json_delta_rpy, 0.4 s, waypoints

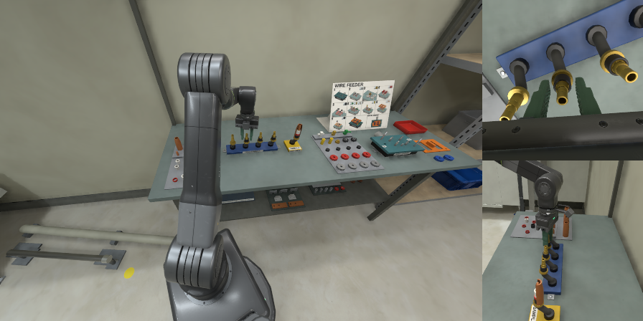R 494 -409 103, -1 0 -100, -63 -77 0, 34. Base. Camera -97 -42 620, 62 -35 -70, -49 -87 0

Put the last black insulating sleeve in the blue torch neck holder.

{"arm": {"position": {"x": 1.1, "y": 22.3, "z": 60.0}, "rotation": {"roll": -0.1, "pitch": -0.1, "yaw": 0.0}}, "base": {"forward": 0.2, "left": 0.4, "turn_left": 0.0}}
